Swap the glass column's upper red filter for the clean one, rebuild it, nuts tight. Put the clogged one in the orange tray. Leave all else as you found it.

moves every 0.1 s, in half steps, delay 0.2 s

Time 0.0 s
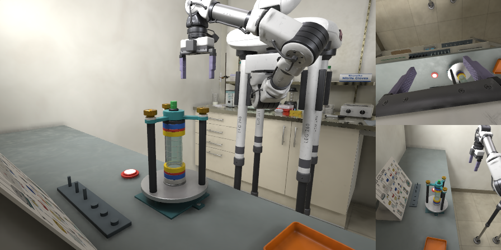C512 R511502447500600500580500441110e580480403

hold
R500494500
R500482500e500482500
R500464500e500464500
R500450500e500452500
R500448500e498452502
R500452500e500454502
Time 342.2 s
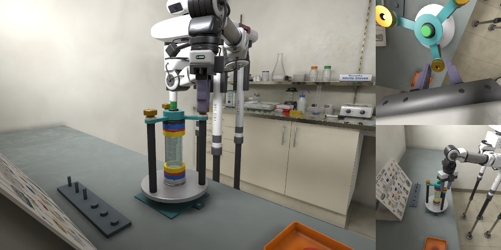C512 R514522380500600500499500600036e547479462

R500500500500382500500
R500500500500382500500
R498500500500380500500
R500500500502380500500
R500500500502382502500
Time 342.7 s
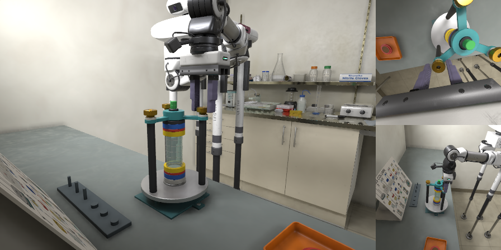C512 R514522379500600500412500548036e547476463

R500500500500382502500
R500498500500380500500
R498500500500380500500
R498500500500380500500
R500500500502382500500e496496500
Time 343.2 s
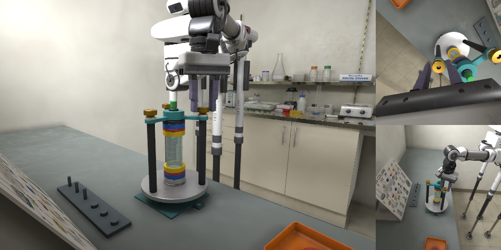C512 R514522379500600500416500446036e545471464

R500500500502382500500
R500502500500380500500
R500500500500380500500e504504502
R502498500500388502464
R502500500500428502500
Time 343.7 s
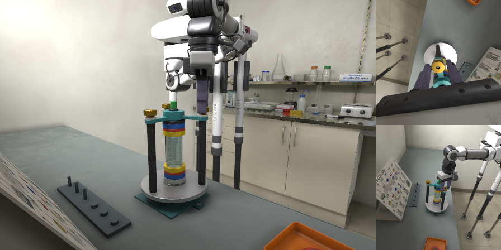C512 R514522379500600500507500400036e545470464

R500500500500472500500
hold
R498500500500508500500
R500500500500548500500
R500500500500594500500
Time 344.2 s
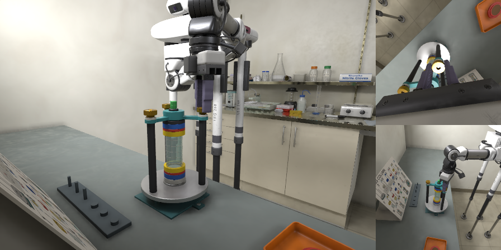C512 R514522380500600500537500407027e545470464

R500500500500618500500
R500500500498620498500
R500500500498620498500
R500500500498622500500
R500500500500622500500
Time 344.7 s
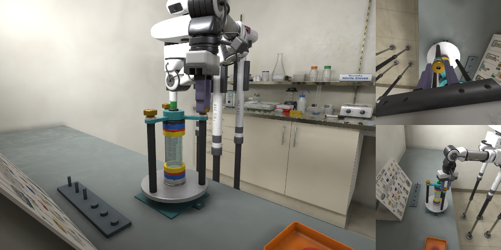C512 R514522379500600500445500417027e546474463

R500500500500622500500
R500500500500620500500
R500500502498620500500
R502500502498622500500
R502500502500622500500
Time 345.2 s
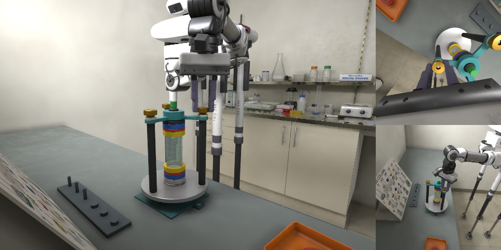C512 R514522379500600500400500510027e547478462

R502500502500622498500
R502500500498618498500
R502500500498598498500
R504500500498578498500
R504500500498568498500
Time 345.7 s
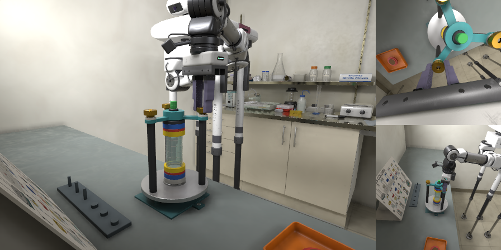C512 R514522379500600500457500590027e547481461

R504500500498564500500
R504500500498564500500
R504500500498564498500
R504500500498564498500
R504500500498564500500
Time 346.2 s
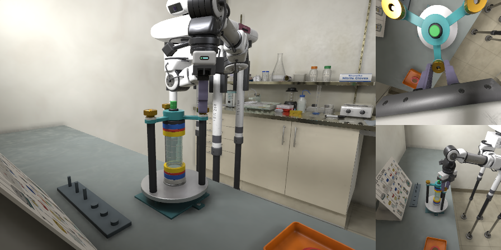C512 R514522379500600500515500599027e547482461

R504500500498564500500
R504500498498564500500
R502500498498564500500e502496502
R502500498498564500500e501486506
R502500498498564500500
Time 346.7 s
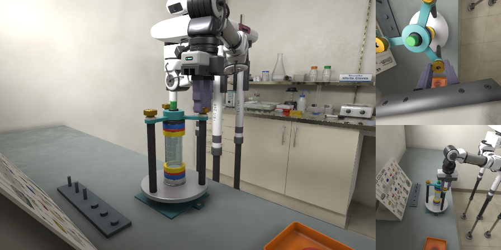C512 R514522380500600500567500574027e547483461

R504500498498564500500
R504500498498564500500
R502500498498564500500
R502500498498566500500
R500500500500496500500
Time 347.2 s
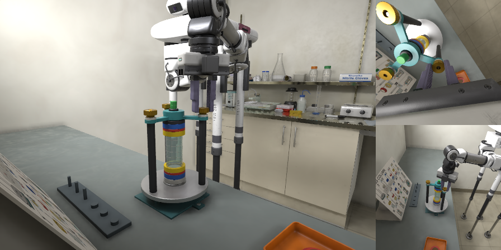C512 R514522380500600500596500527027e547483461

hold
hold
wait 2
R500500500500506500500
R500500500500514502500
R500500500500522502500
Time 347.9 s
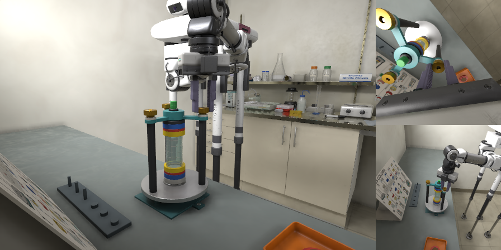C512 R514522380500600500596500528027e547482461

R500500500500524500500
R500500500500524500500
R500500500500522500500
R500500500500516500500
hold
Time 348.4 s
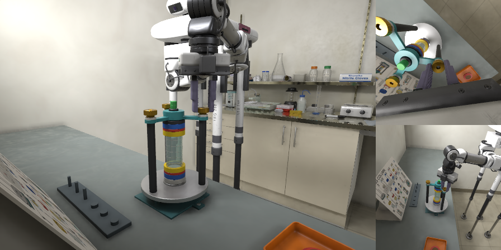C512 R514522379500600500599500514028e547483461

hold
R500500500498504500514
hold
hold
hold
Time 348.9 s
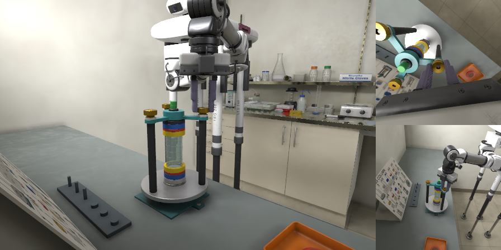C512 R514522379500600500600500510028e547483461

hold
hold
hold
hold
R500496500
R500480502
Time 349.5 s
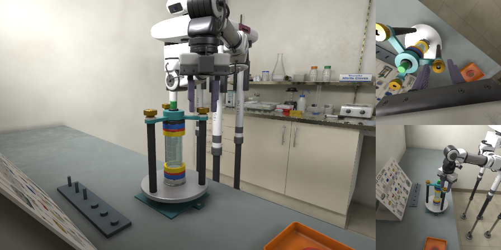C512 R514522379500600500600500509042e548483461

R502458504500500500528
R503436516
R503424532
R507430561
R511442583
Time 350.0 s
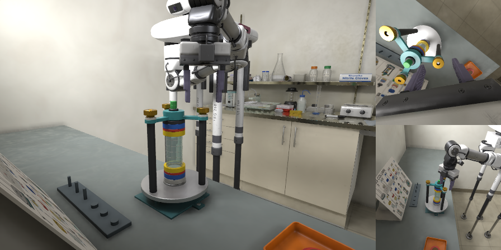C512 R514512382500600500600500509070e547477463

R514462598
R512476597
R509490583
R507496561e528488547
R503502532e514486529
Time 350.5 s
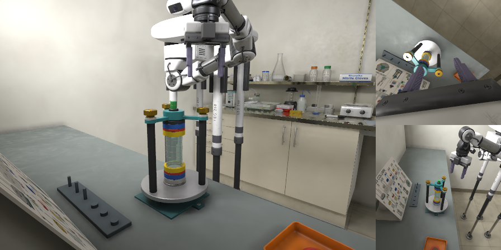C512 R517501403500600499600500509070e560473479

hold
hold
hold
R500500500
hold
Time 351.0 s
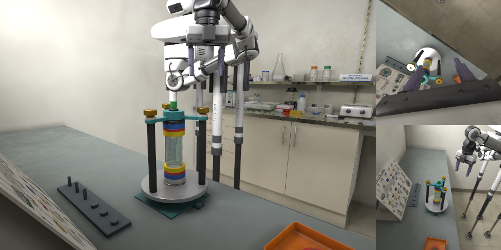C512 R517501409500600500600500509070e561471482

hold
hold
hold
hold
hold
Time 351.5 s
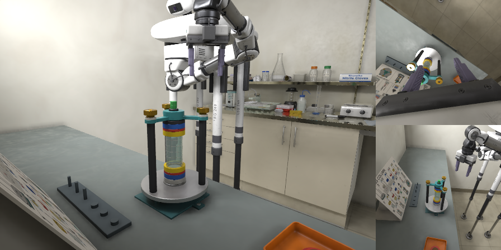C512 R517501409500600500600500509070e561471482

hold
hold
hold
hold
hold
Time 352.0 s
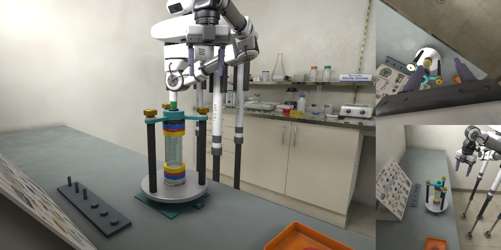C512 R517501409500600500600500509070e561471482

done
